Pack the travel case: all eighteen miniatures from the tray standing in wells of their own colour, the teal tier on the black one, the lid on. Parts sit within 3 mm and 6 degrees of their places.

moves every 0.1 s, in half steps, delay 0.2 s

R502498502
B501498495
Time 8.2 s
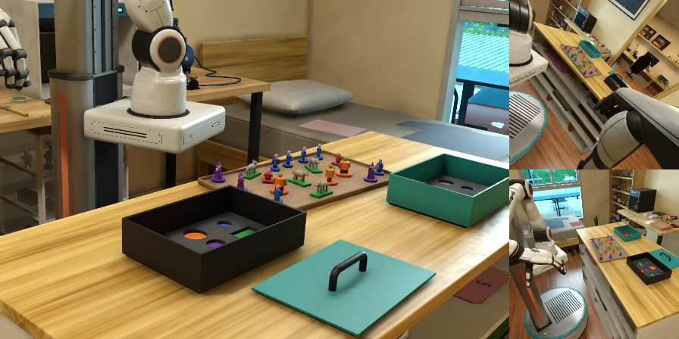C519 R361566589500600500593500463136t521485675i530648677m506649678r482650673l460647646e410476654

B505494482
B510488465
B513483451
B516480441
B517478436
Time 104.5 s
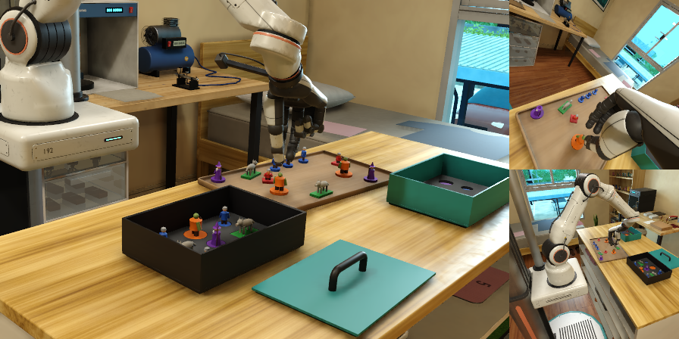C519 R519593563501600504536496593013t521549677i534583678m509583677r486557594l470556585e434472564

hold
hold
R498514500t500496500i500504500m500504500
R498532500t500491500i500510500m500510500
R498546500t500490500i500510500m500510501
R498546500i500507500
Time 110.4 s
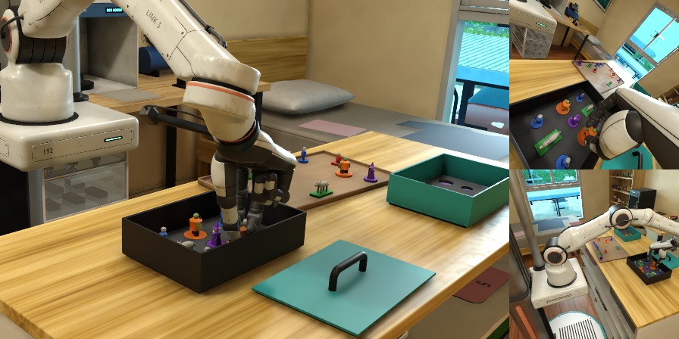C519 R499602479502600504536496593014t522550676i534585678m509585677r486561580l469560572e433505523

R498512502
hold
hold
hold
hold
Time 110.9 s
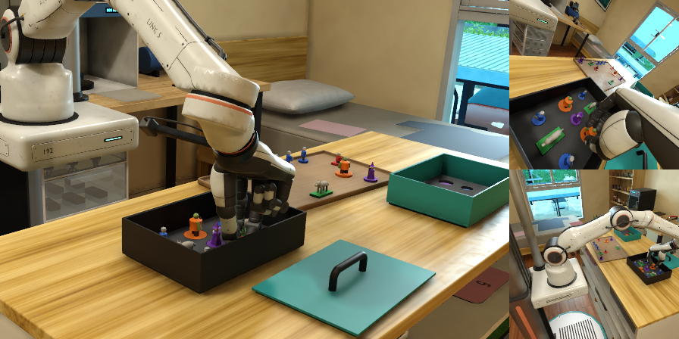C519 R499605479502600504536496593014t522550676i534585678m509585677r486561580l469560572e433507522

Rt501505499i499496499
Rt500502500i500499500m500499500
Rt500499500i500501500m500501500
Rt500499500m500502500
Rt500498500i500502500m500502500
Rt500498500i500503500m500503500
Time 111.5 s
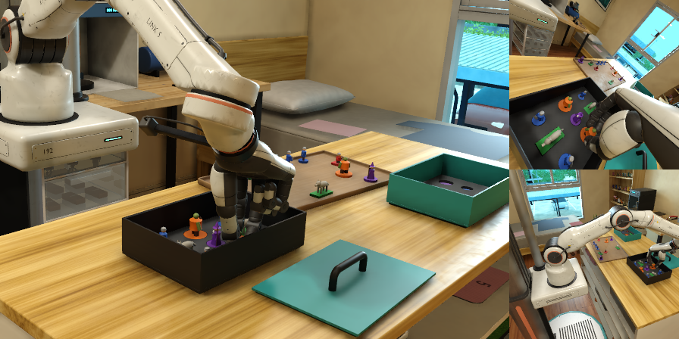C519 R498605479502600504536496593016t521548677i534586678m509585678r486561580l469560572e433506522

Rt500497500i500503500m500503500
Rt500497500m500501500r500497504l501498504
Rr500498504l500499505
Rm500500501r500497510l502496506
R498496500m500501500l501498507
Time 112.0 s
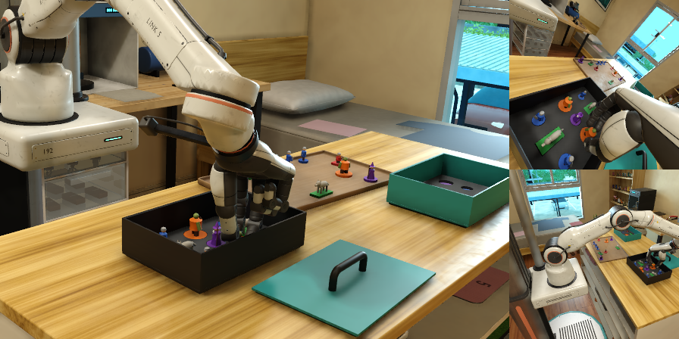C519 R499605479502600504536496593023t521545677i534589678m509589678r486560582l469559574e433506522

R498480500r500500505l500499504
R498462502r500500503l500501504
R500452512r500500503l500500503
R502452526500498500500
R510460551500496500500r500499502
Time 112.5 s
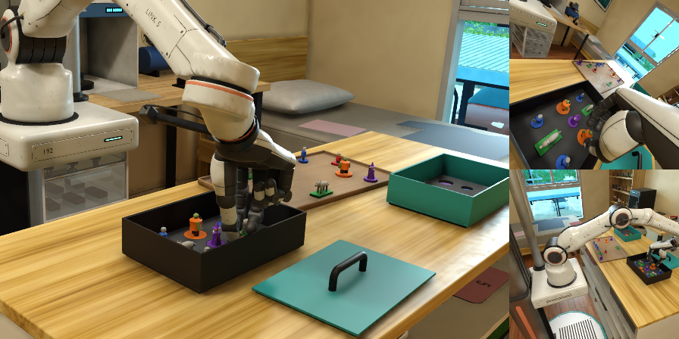C519 R499599479502600504536496593024t521544677i534589678m509589678r486558591l469557582e433504523

R514472579500494500500l501499501
R517482597500492500500
R519488606500492500500
R519492608502492502500
R519494606502492500500
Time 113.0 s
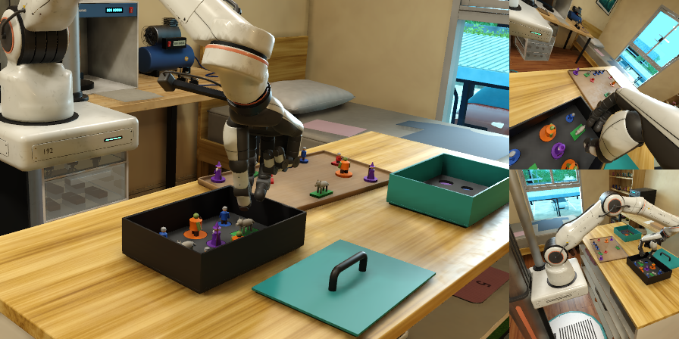C519 R503591498502600503531497595024t521544677i534589678m509589678r486557594l470555585e432491533

R521496608502492500500
R519496608502490500500
R519498608502490500500
R519498606502492500500
R520496606504492499500
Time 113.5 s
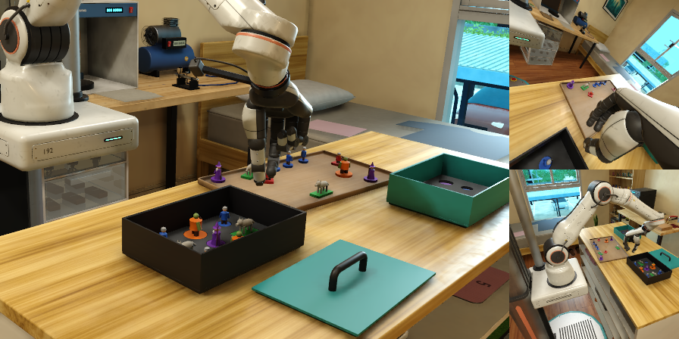C519 R509591527501600503523497597024t521544677i534589678m509589678r486557594l470555585e434480548

R520496604504492499500
R520498606502492500500
R518498604502492498500
R519496608502492498500
R519496606502492500500
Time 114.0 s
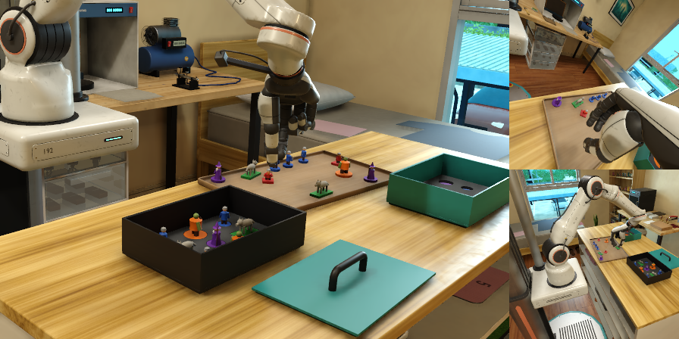C519 R515591556500600503515497599024t521544677i534589678m509589678r486557594l470555585e436475560

R518496604502492500500
R520496604504492497500
R519498606504492497500
R518502604502492500500
R516504593502494500500
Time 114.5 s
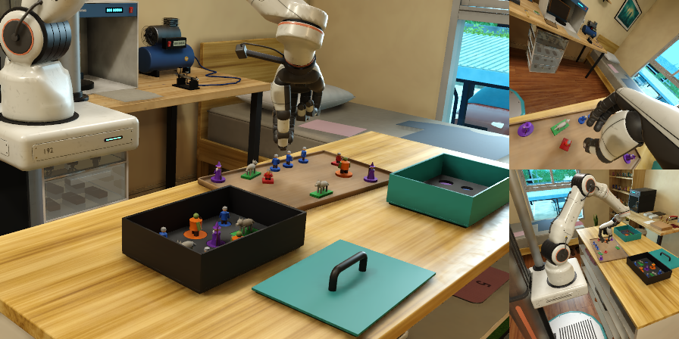C519 R521590586501600503507497600024t521544677i534589678m509589678r486557594l470555585e438473572

R517506580502494498500
R511510557
R506514538504498499500
R500508516
hold
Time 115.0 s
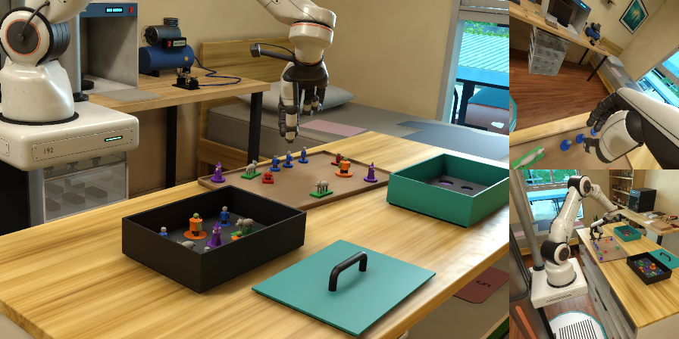C519 R526593608500600503501497600024t521544677i534589678m509589678r486557594l470555585e443475581

hold
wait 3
R498498498
hold
R498498498
hold
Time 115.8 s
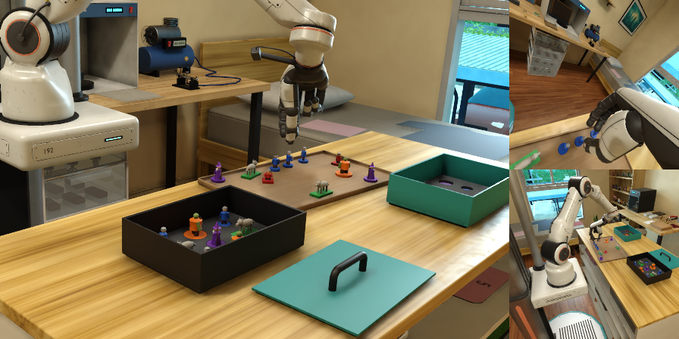C519 R526594609500600505501495600024t521544677i534589678m509589678r486557594l470555585e444476582

hold
R500514500
R502530500
R500544500
R498546500
R498538498
R498524498
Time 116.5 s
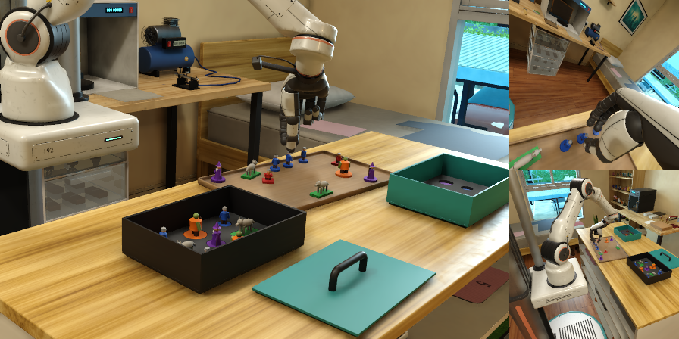C519 R527600609500600505501495600024t521544677i534589678m509589678r486557594l470555585e447479581

R498510500
hold
hold
hold
Rt500506500i500494500m500495500
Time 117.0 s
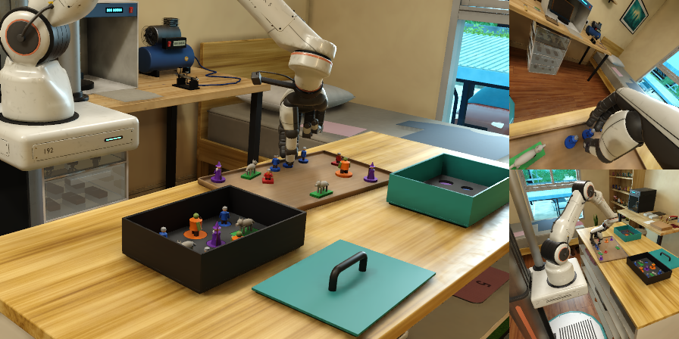C519 R527606609500600505501495600024t521544677i534589678m509589678r486557594l470555585e449482581

hold
Rt500506500i500494500
Rt500505500i500494500m500495500
Rt500505500i500494500
Rt500505500i500494500m500495500
Rt500501500m500495500
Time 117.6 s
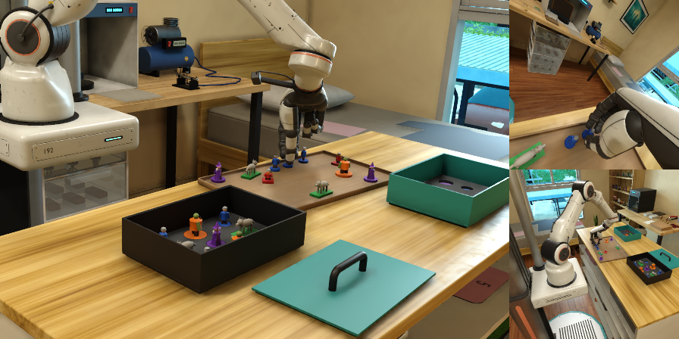C519 R527606609500600505501495600011t521551677i534582678m509584678r486557594l470555585e449481581

Ri499499499m500495500
Rt500504499i499497499m500500499
Rt501509498i499496499m500500499r500501497l500501498
R496490499r500500496l501500496
R496472499t501507498m500498499r500500496l501501496
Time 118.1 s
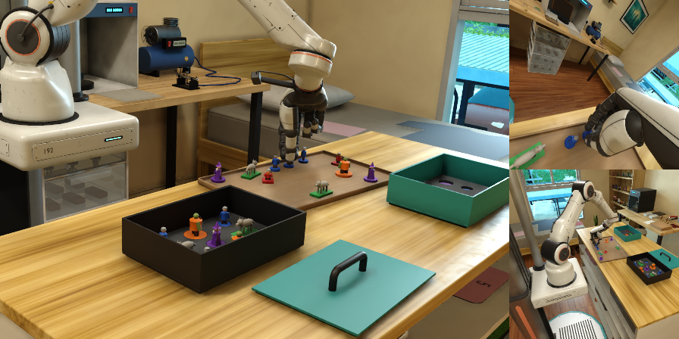C519 R527606609500600505501495600004t521553677i534577678m509578678r486557594l470555585e449481581

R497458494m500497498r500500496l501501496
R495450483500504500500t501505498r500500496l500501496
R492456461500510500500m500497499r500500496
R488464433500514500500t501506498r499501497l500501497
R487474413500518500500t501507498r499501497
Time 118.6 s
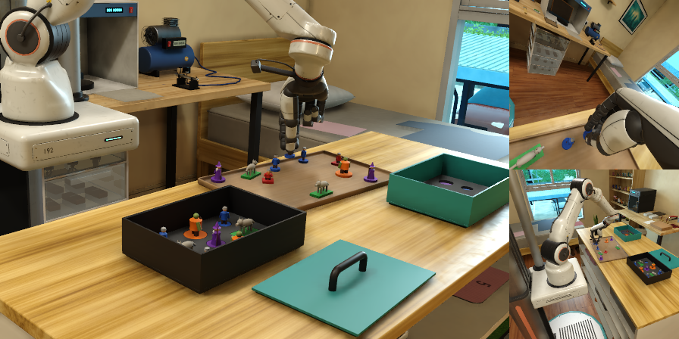C519 R526599607500600505502495600002t521555677i534577679m509580677r486557587l470557579e445478581

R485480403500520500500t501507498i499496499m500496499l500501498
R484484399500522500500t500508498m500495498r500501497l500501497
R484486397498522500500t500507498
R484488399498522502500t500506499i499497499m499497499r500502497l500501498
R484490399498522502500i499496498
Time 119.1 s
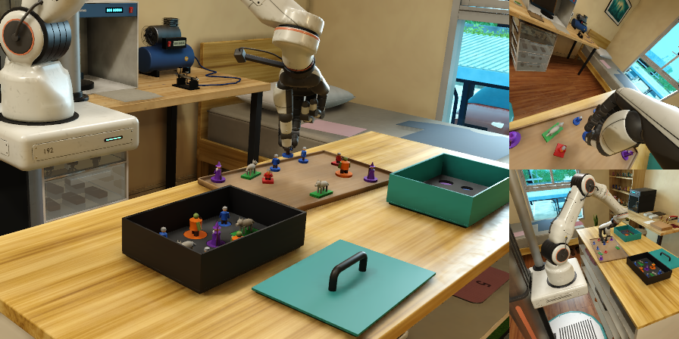C519 R523592583502600505520495598000t522558676i533574678m509578678r486558583l469558575e437473572

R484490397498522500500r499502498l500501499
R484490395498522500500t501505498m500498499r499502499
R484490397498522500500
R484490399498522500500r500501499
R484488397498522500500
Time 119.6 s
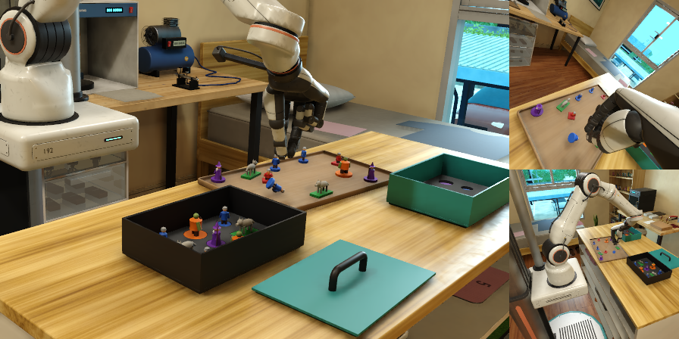C519 R519589555502600505541495591000t521561676i533573677m508576677r485560580l468560573e432472562

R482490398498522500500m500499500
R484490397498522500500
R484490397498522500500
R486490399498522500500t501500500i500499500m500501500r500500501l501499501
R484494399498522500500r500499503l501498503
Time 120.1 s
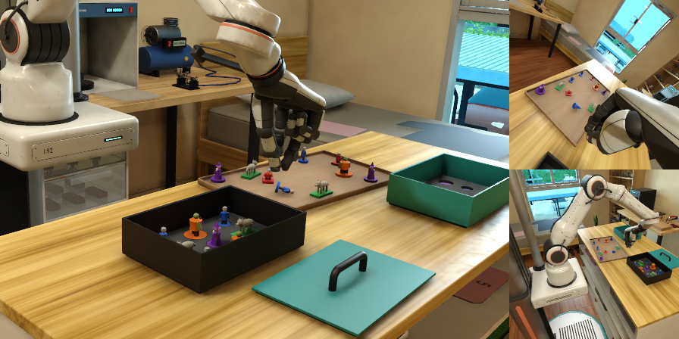C519 R515587526503600505559494580000t521561675i533573677m508576677r486561579l468560572e428474552

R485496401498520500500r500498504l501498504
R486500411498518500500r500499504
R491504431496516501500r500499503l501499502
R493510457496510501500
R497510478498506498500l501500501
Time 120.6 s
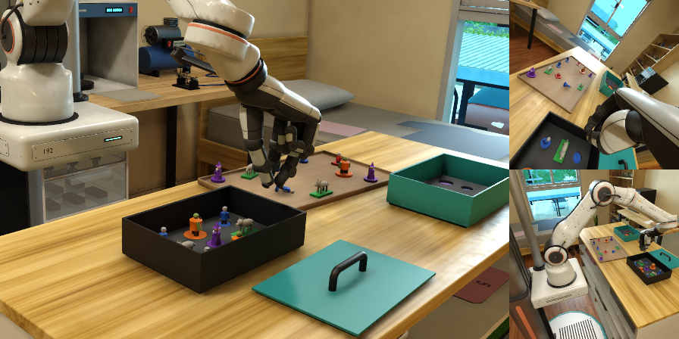C519 R511586499504600504574494567000t521560676i534573678m508577677r486559584l469558576e426479541

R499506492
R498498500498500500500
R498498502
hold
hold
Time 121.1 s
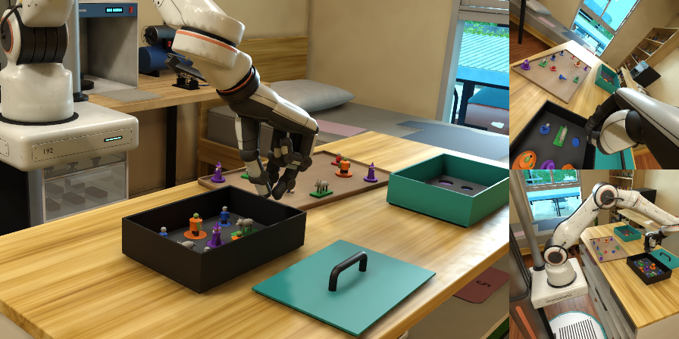C519 R510588492504600503578495563000t521560676i534573678m508577677r486559585l470557577e426481538

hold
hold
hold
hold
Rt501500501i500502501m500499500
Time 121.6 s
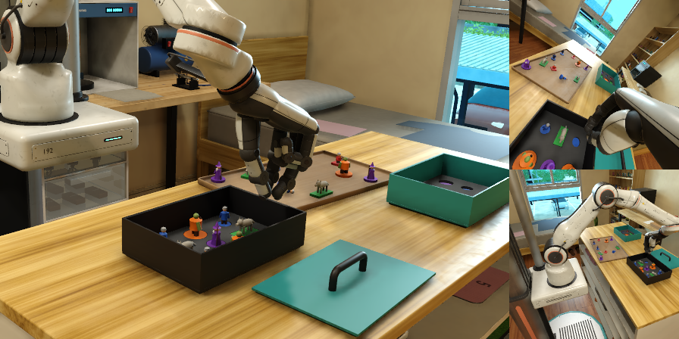C519 R510588493504600503577495563000t521560676i534573678m508577677r486559585l470557577e426481538

Rt500486504i503518505m499494495r500500501
Rt500470505i500541505m499480468r500499503l501499501
Rt501444502i493560500m500482443l500499502
Rt502448499i489552495m501492443r500500503l500499502
Rt502462496i492531494m501505462r500500503l500499502
Rt500477495i493515495r500500503l500500502
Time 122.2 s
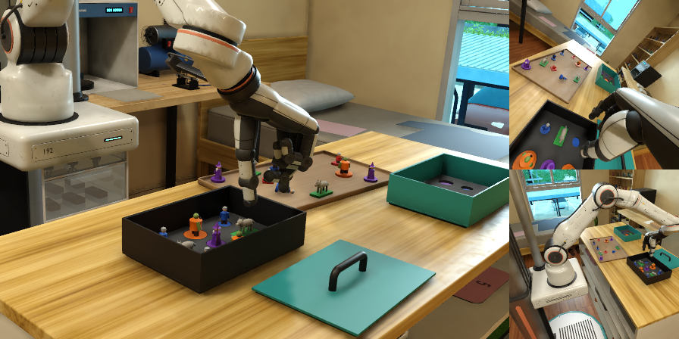C519 R510588493504600503577495563051t521518681i531625682m508556631r486558588l469556579e426481538

Rt499486497r500500503l501500502
Rt499492498r500500503l501500502
Ri499501500l501500503
Rr500499502
R498496502t500509501i500489502l500500502
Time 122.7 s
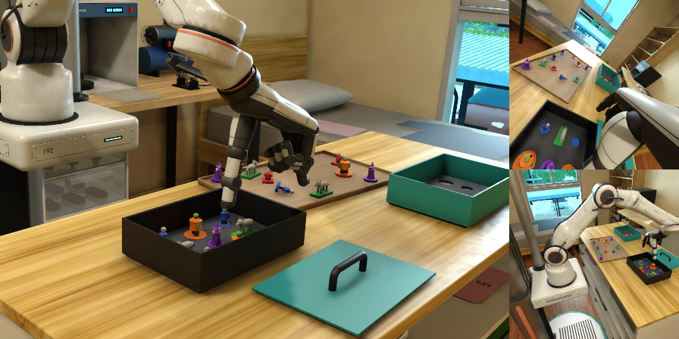C519 R510588493504600503577495563100t522484675i522648676m508562605r486558592l470556582e426481538

R499490506500498500500t500512501i500488502
R500484510t500512501i500490501
R502482512500498500500t500512500i500491500
R500484514500496500500t500513500i500488500
R502490524502492502500t500512500i500488500
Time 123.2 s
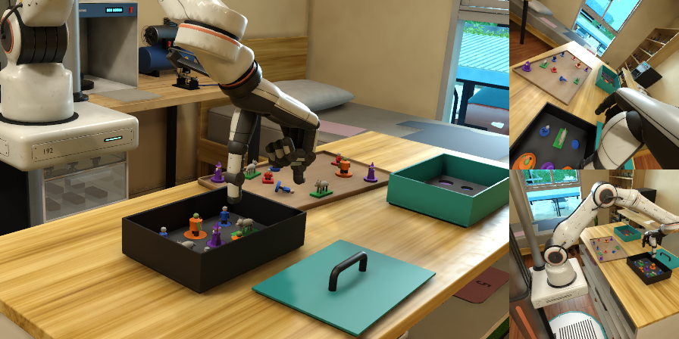C519 R510585494504600503577495564081t522497677i522636678m508562605r486557594l470556585e426480539

R505492534502490502500t500513500i500488500
R508494539500488502500t500512500i500488500
R506494542501488504500t500510500i500488500
R505496544503488504500t500510500i500488500
R505500548503488504500t500509500i500488500
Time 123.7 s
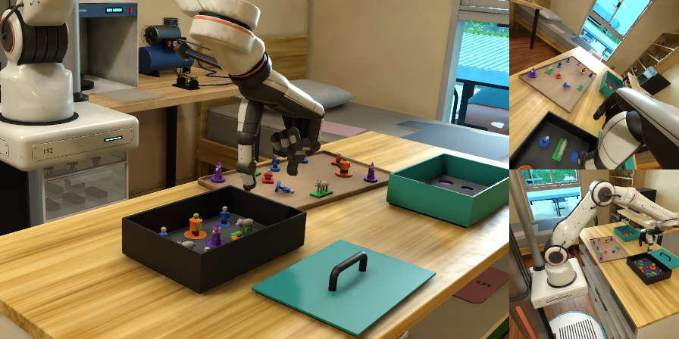C519 R512583502502600504571496570051t522517677i522616678m508562605r486557594l470556585e427479542

R508502549503486504500t500509500i500488500
R508504549503486504500t500509500i500488500
R508506549502486502500t500510500i500495500
R508506549502486502500t500510500i500494500
R508504549503486504500t500503499i500494499r500500499
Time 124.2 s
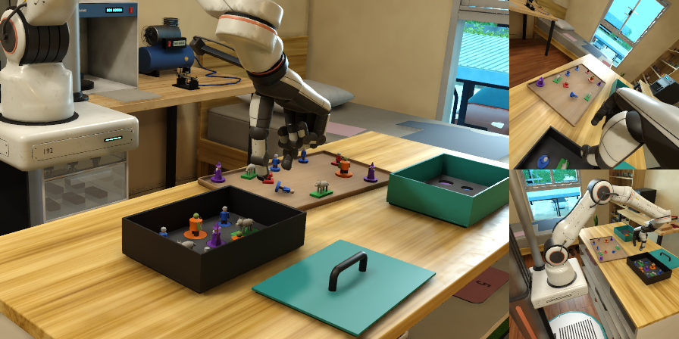C519 R514584515498600505562497579028t522531677i522598678m508562605r486557594l470556585e430478546

R506504550503486504500t501512497i502482496m500500497r500500496l501500497
R508504549503486504500t500502500i499498500m500500501r499500500l501500500
R507504547503486504500t500509498i500493498m500500499r500500499l500500499
R508504549503486504500t499496502i498508502m500500502r500500502l500500502
R508504549500486502500t499497501
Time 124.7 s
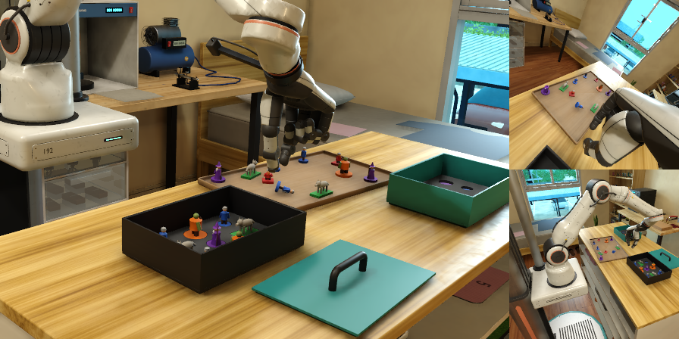C519 R517586529493600506550498586012t522542675i523588677m509561604r486557592l470556584e434479550

R508504549500486502500
R506504552503486504500
R505504548503486504500i500501500
R507506547501486504500
R507506547501486504500m499500500
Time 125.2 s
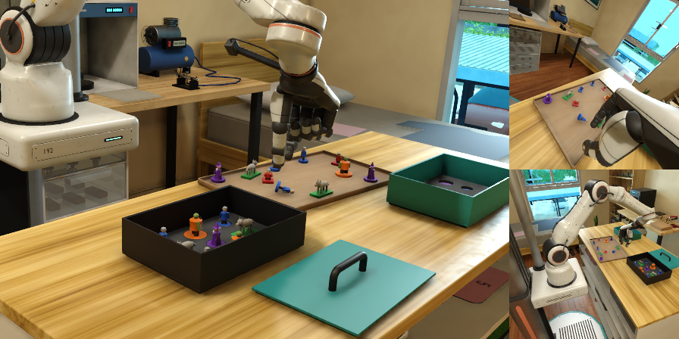C519 R519587542489599506538499592017t521539676i522593678m509562606r486557594l470556585e438480555

R505506548501488504500i500501500
R504506542500490502500
R506508540502488502500i500501500
R506508536502490502500
R503508532500492502500i500501500
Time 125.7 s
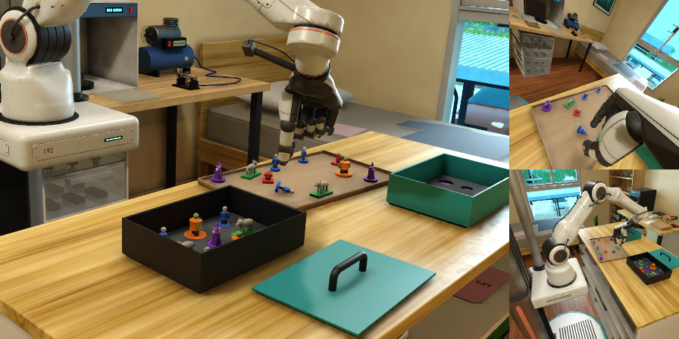C519 R521590555485599504527500596017t521539676i522593678m508562606r486557594l470556585e443481559

R501508522500494500500m499500500
R500508514500496500500i500501500
R500508510500496500500
R500508510i501500500m499500500
Rm498500500
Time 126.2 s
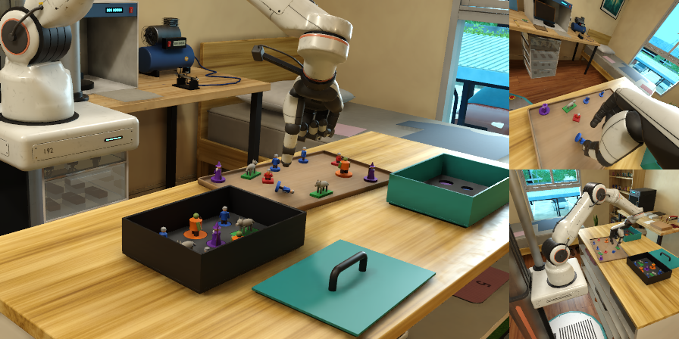C519 R523593561484599503520500598017t521539676i523593678m507562606r486557594l470556585e446484562

R496500503
Ri501501500
Ri500501500
R498498498500500502500i500501500m499500499
R500504498503500508500i500501500
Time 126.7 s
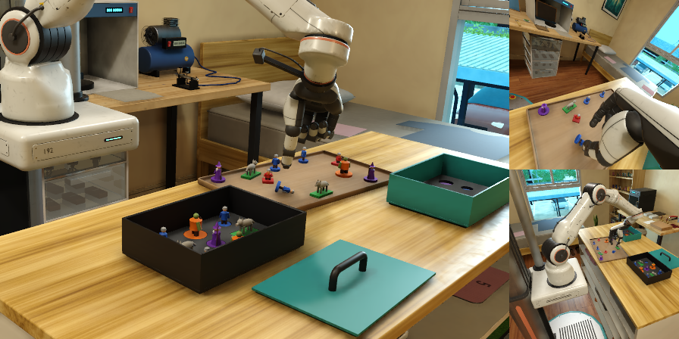C519 R523594563484599503519500598017t521539676i525592678m506562606r486557594l470556585e447484562

R502512500504498514500m498500500
R502522500503498520500i500501500
R502534500503498522500i500501500
R502548498502500516500i500501500m498500500
R498556498i500501500
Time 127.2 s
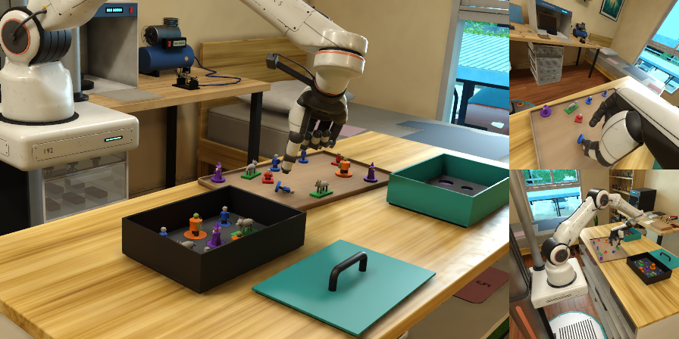C519 R523598562472596505518500598017t521539676i526592678m504562606r486557594l470556585e452491561

R496542501500500502500i501501500
R498522500m498500500
R498516500i501501500
R498512500m498500500
R498506500i500501500m498500500
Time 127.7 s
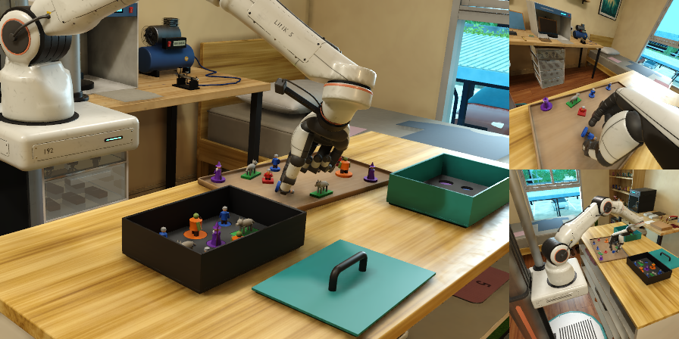C519 R523609562466594506518500598017t521539676i529593678m503562606r486557594l470556585e459502559

hold
Rm498500500
Rt499500500
hold
Ri499500500
R496498501
R496494501
Rr499500500
hold
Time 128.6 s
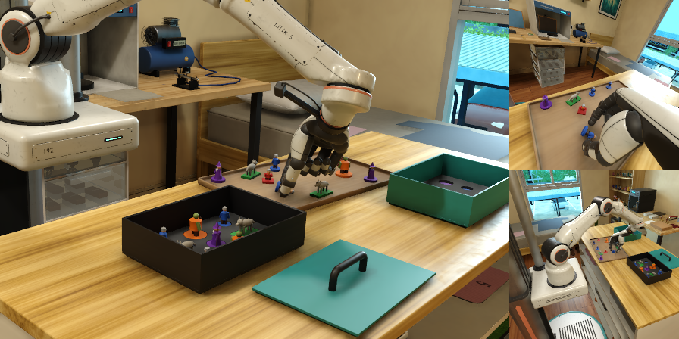C519 R523610562466594506518500598017t522539676i530594678m501562606r486557594l470556585e459502559

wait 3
Rt500504500i499501500m500501500
hold
Rt500504500i499501500
Rt500504500i499501500
hold
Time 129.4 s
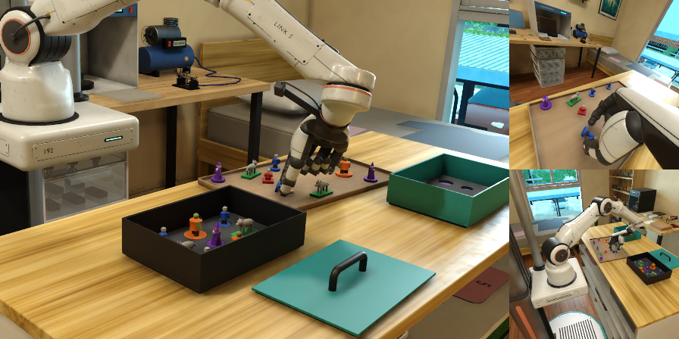C519 R523609562466594506518500598015t521542676i530595678m501562605r485557594l469556585e459502559

Rt500504500i499501500
Rt500503500i499505500
Rt500503500i499505500
Rt500503500i499505500
Rt500503500i499505500
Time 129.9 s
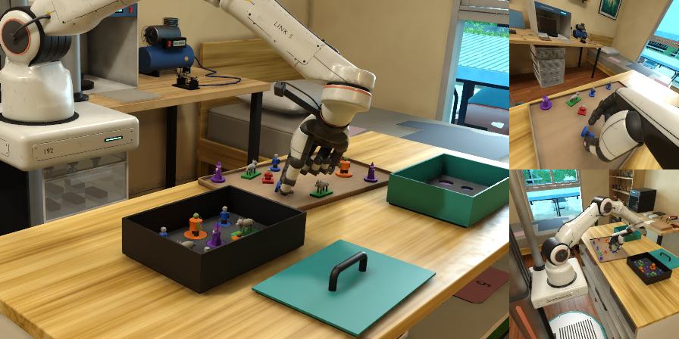C519 R523609562466594506518500598011t522547676i530597678m501562605r485557594l469556585e459502559

Rt500503500i499505500
Rt500503500i499505500
Rt499503500i499504500
Ri499504500
Rt500503500i500503500
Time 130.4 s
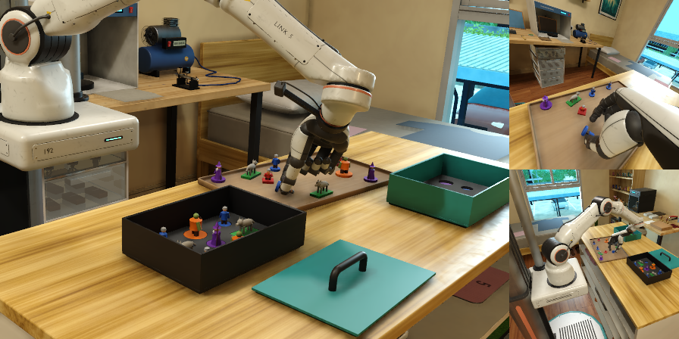C519 R523609562466594506518500598011t522552676i530606678m501562605r485557594l469556585e459502559

Ri499503500
Rt500503500i499503500
Ri499503500
Rt500502500
Rt500502500i499502500
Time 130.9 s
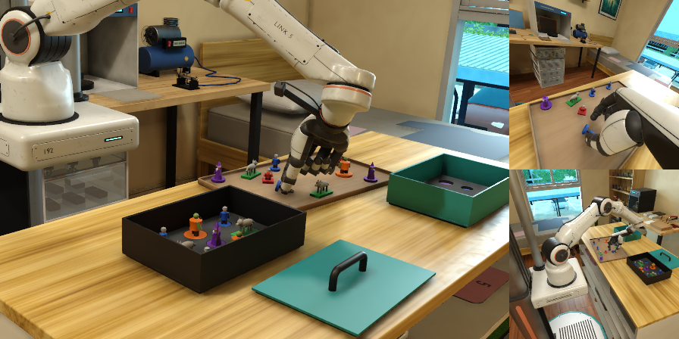C519 R523609562466594506518500598010t521556677i529612678m501562605r485557594l469556585e459502559

Rt500502500r499500500
Rt500502500i499502500
Rt500500499i500498499m500500499r500500499l501500499
Rt500503498i500494499m500500496r500500496l501500496
Rt500504498i500493500m500499495
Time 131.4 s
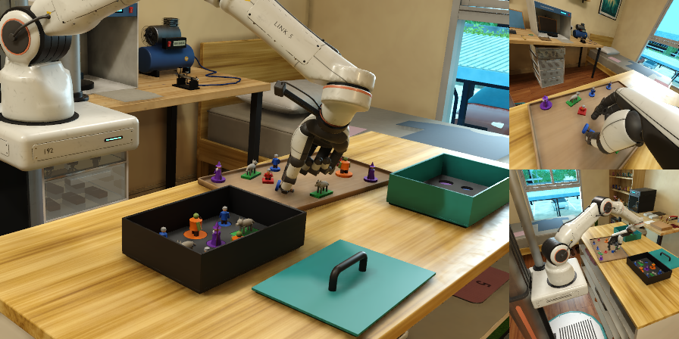C519 R523609562466594506518500598009t522558677i528615678m501562605r484557594l469556585e459502559

Rm500499495r500500496l502501496
Rt500494502i498501501m500500503r500500503l501499503
Rt500496502i497498500
Rt500497502i497498500
Rt500502501
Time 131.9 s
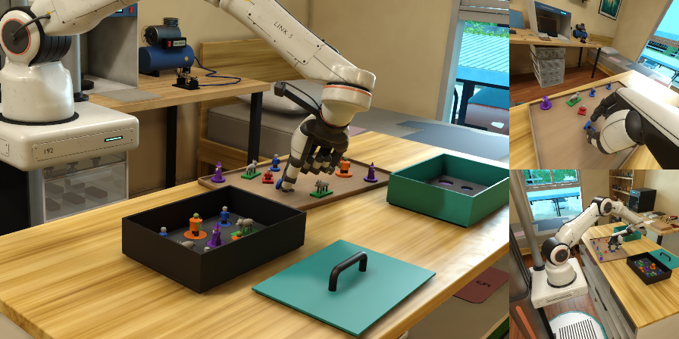C519 R523609562466594506518500598003t522561675i528609678m501561601r485557590l470556581e459502559

Rt500502500i498497500
hold
hold
hold
Ri498497500
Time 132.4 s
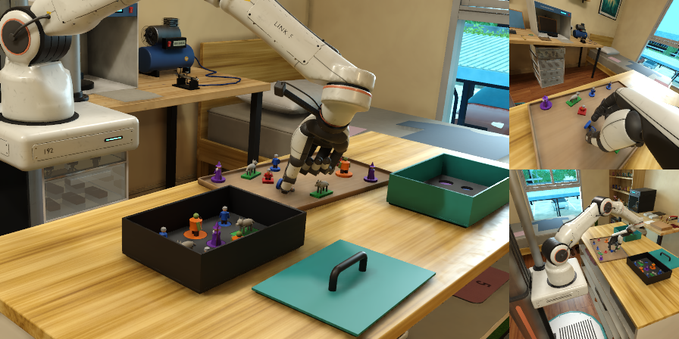C519 R523609562466594506518500598005t522559677i526610678m501561604r485557594l469555585e459502559

hold
Rt500501499i498498499m500501501l501501499
Rt500499500i498500500l501500500
Rt499500500i498497500
Ri498497500
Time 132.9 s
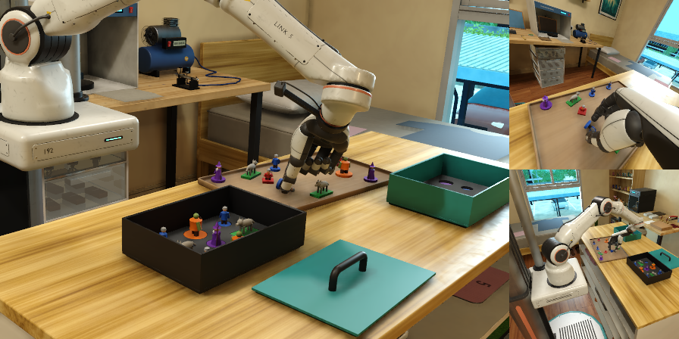C519 R523609562466594506518500598005t522560676i526611678m501561604r485557594l469555585e459502559

hold
Rm500501502
hold
Rr501500500
hold
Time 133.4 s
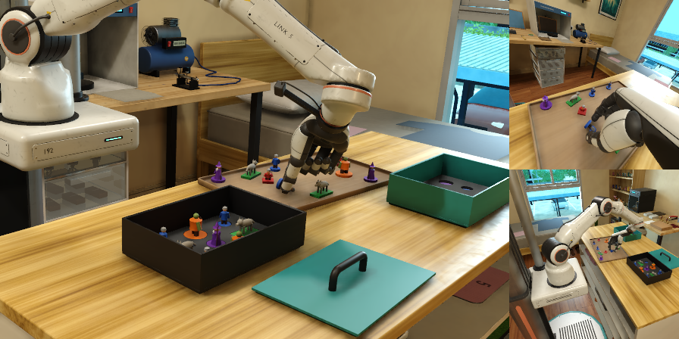C519 R523609562466594506518500598005t521560677i525611678m501561604r485557594l469555585e459502559

hold
Rt500498500i498501500
Rt501501499i499498500m500501500r500500499l500500499
Rt501505498i499493499m500500497r500500496l501501497
Rt501506498m500499495l501501496
Rm500499495r500500496l502501496
Ri499497500m500499495r500501496l501501496
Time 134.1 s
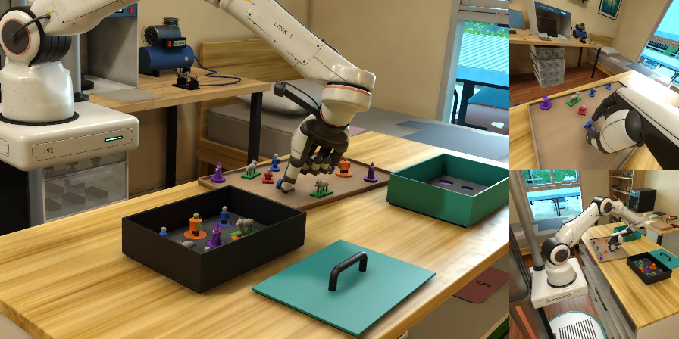C519 R523609562466594506518500598004t522561676i525611678m502561603r485557592l469555584e459502559

Rt499493502i498501501m500502506r499500504l500499504
Rt499495502i498498500l500499505
Ri498497500
Ri498496500r500501502
hold
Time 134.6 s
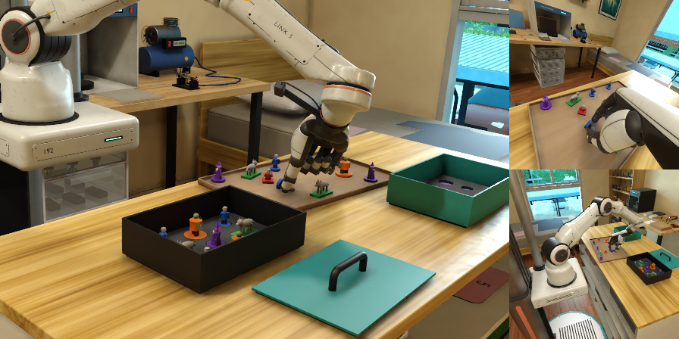C519 R523609562466594506518500598003t521560676i524609678m502560602r485556592l469555583e459502559

hold
R498494498
R498492498
Ri499498499m500502502
Rt501504498i499494499m500502499r501501497l501500497
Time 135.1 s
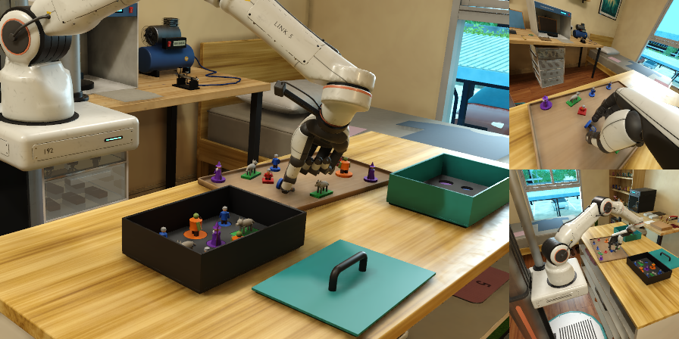C519 R523609562466594506518500598004t521559676i523610678m502560603r485557594l469555585e459502559

Rt501505498i499492499m500500496r501500496l501501496
Rm500499495r500500496l502501496
Rm500500495r500500496l501501496
Rt499494502i498501500m500502507r500500504l500499504
Rt499496502i498498500
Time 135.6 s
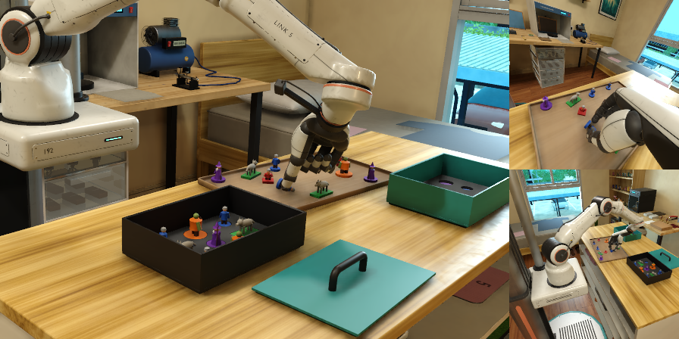C519 R523609562466594506518500598000t522564675i523605678m502560599r486557590l470556581e459502559

hold
Ri499496500
Ri499496500
hold
hold
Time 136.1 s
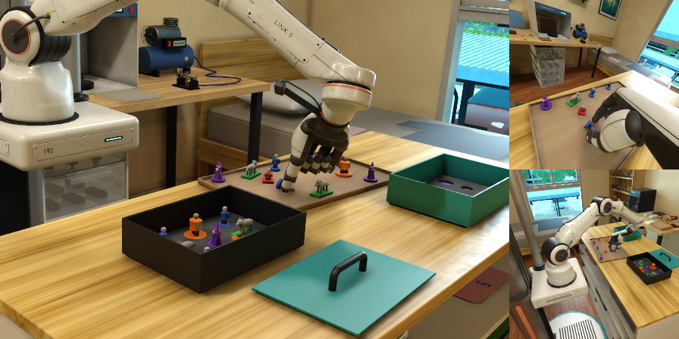C519 R523609562466594506518500598003t521560677i523608678m502559602r486557594l469555585e459502559

Rt500498500i498500500
Rt501502499i499496500m500503502r500500499l501500499
Rt501506498i499492499m500502498r500500496l501501496
Rm500500495
Rm500499495r500500496l501501496
